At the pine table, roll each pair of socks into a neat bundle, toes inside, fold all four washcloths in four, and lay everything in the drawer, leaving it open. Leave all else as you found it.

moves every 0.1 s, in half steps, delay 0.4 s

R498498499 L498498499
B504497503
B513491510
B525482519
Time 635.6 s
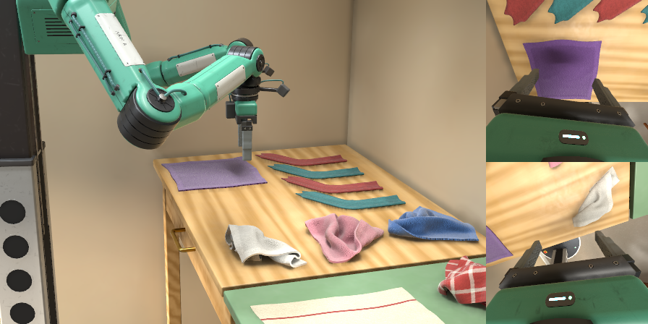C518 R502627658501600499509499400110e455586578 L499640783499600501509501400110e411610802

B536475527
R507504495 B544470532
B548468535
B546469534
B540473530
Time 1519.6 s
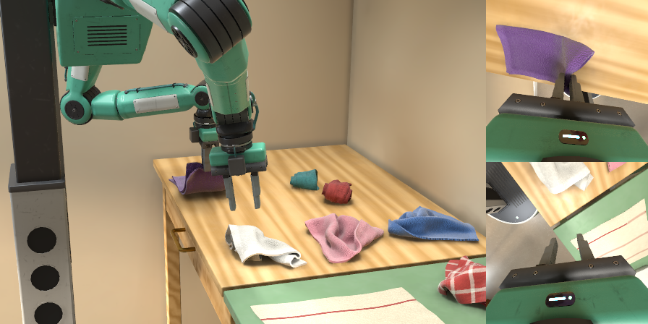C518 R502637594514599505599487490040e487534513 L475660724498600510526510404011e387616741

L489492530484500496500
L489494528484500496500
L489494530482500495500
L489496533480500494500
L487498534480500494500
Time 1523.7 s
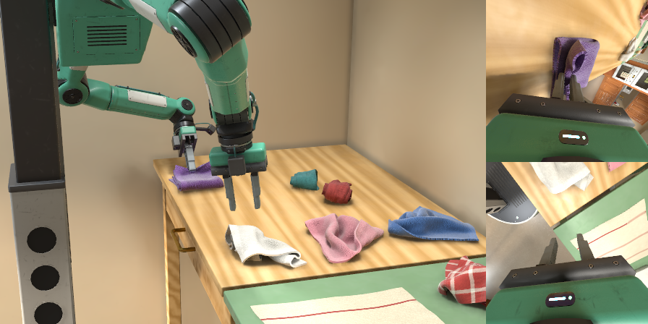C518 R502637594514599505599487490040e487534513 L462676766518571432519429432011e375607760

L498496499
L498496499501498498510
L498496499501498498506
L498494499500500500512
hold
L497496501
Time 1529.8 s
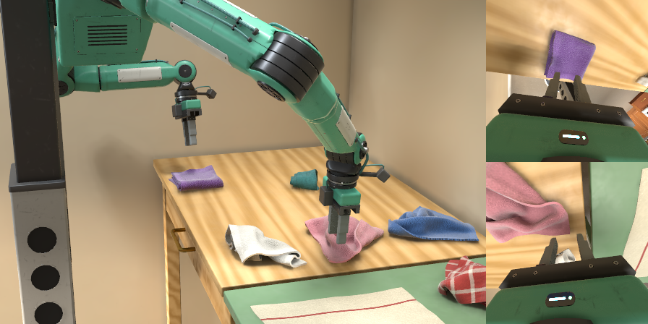C518 R554665620498600509526509404040e519557549 L462654767509595470542469414029e366601763

R499528502
R497526501
R498524499
R498520499
R498510499
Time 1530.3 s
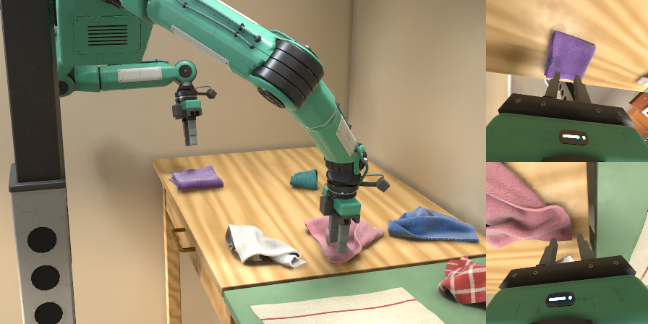C518 R555673622498600509527509404040e519562553 L462654767509595470542469414029e366601763

R500502500
hold
hold
hold
hold
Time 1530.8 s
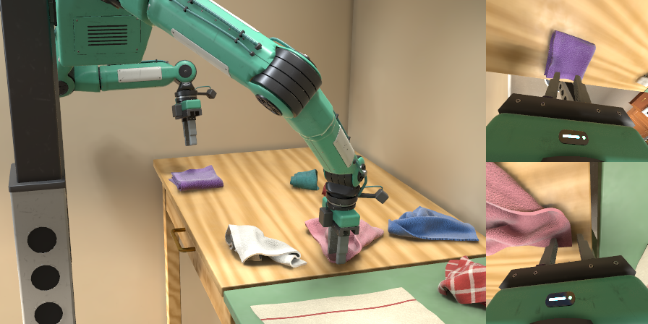C518 R555678622498600509527509404040e519565555 L462654767509595470542469414029e366601763

R498498499
R499498497
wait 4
R497500501
R497502501
R498504499
R498504499
R498504499
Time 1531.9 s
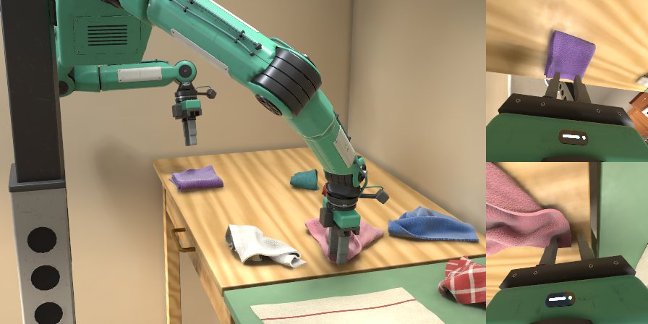C518 R555679622498600509527509404040e518565555 L462654767509595470542469414029e366601763

R498504499
R498502499
R497502501500500500494
R498504504
R497504505
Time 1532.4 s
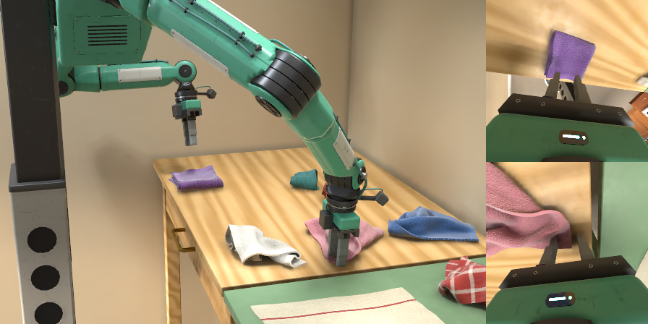C518 R555680622498600509527509404040e518566556 L462654767509595470542469414029e366601763

R496502507500500500494
R495502509
R494502506500500500495
R494502506
R495502504500500500495
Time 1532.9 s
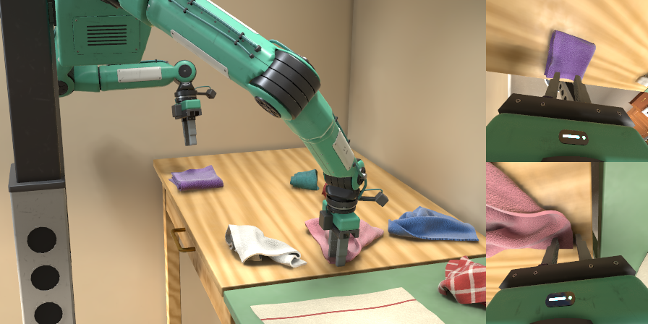C518 R555680622498600509527509404028e518566556 L462654767509595470542469414029e366601763

R495502504
R495504504500500500495
R496504507
R494502506498500499496
R494502506
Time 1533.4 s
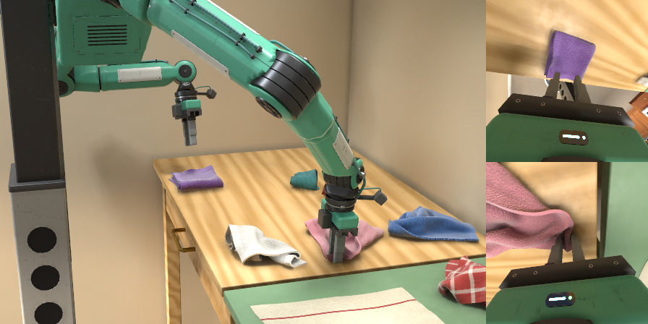C518 R555680624498600509526509404018e519567557 L462654767509595470542469414029e366601763

R495504504500500500497
R497504505
R496502503
hold
hold
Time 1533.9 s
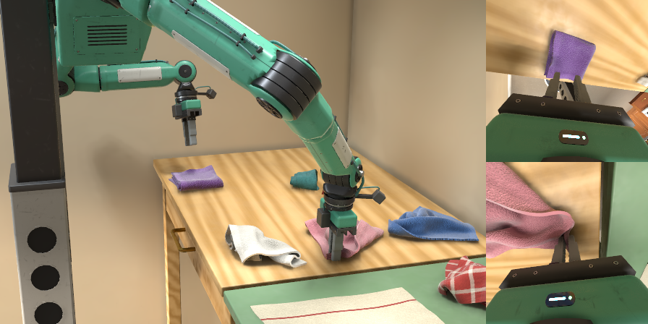C518 R554680626499600508526509404005e519567558 L462654767509595470542469414029e366601763

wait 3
R497504501
hold
hold
R499484502 L501494498494492503504
R500466504 L506488497487486507506
R501452507499500502500 L509486496485484508500e524516490
R502448510 L509486496486482506503e522518489
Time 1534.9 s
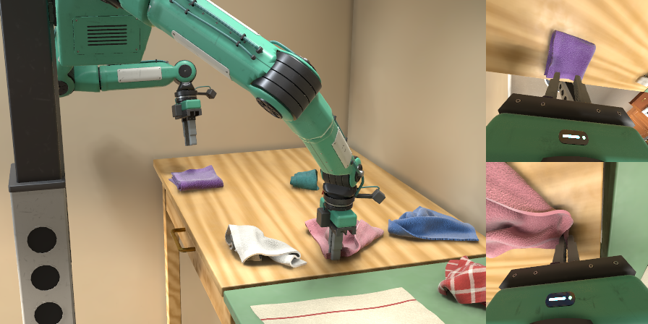C518 R554680626498600509526509404005e519567558 L462654767509595470542469414029e366601763

R502444510 L507486495486482506500e519514490
R500442509500498500500 L508486493487482507500
R501436512498492499500 L510486494487482507500
R502434513497484501500 L511488492485482508505
R503428515496480500500e516464499 L513488493485484508500
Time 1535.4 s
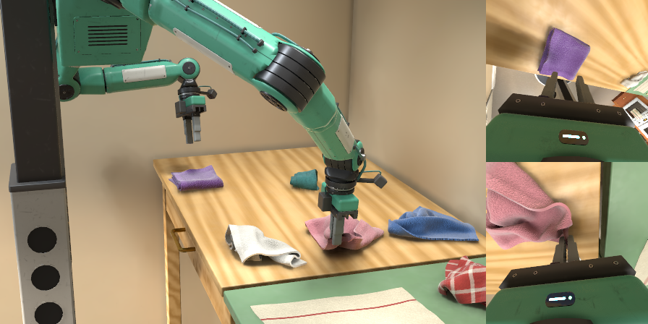C518 R555668628498600508526509404005e520562555 L464651766509591460556462426038e370604761

R503424520496478498500e517460502 L513488493486484506500e515506506
R502420522496478498500e517460502 L514488491486482506500e511502508
R500418521496478498500 L514486491486482506505e510498510
R500416521496478498500 L514486491486482506500e513502505
R502418522496480498500 L514488491486482506500e514506499
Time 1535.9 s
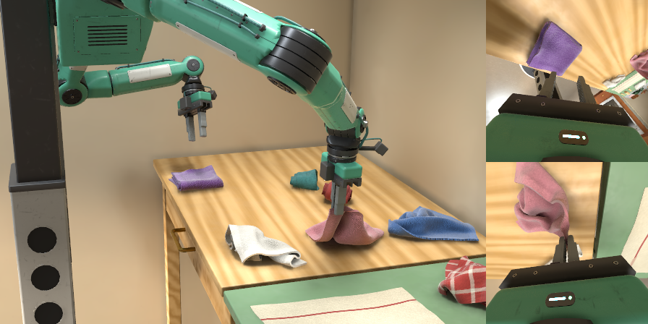C518 R555650632498600505540506408004e523552553 L468648764510586449569457442043e375607759

R501420523496480500500 L515488490486482506500e512502504
R499422524496478500500 L516488488486484506503e508496515
R495426522496476500500 L516488488484486509500e515500515
R492432523494476499500 L517488489483486511500e523506508
R491432520491476500500 L518488487484488514500e522500514
